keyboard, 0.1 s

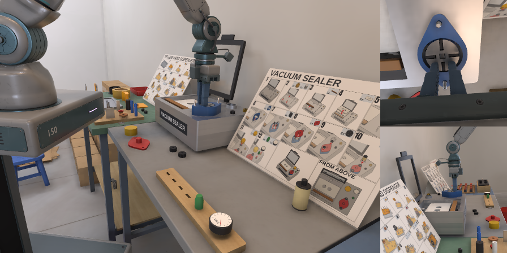R 47 184 804, 0 100 0, 48 1 -88, 14. Camera 337, 1 32 95, 100 -3 0

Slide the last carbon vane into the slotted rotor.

-
